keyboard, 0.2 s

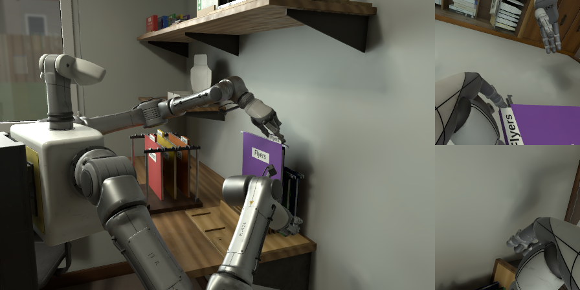R 205 406 1002, 31 17 94, 61 71 -33, 104, tips 9 -10 133, 25 112 135, 7 113 135, -11 113 131. L 205 245 1244, 57 79 23, -43 5 90, 54, tips 11 -2 134, 16 -97 135, 7 -49 67, -11 -46 61. Base. Camera 619, 0 22 98, 100 -2 0

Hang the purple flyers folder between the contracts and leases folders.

L> x15
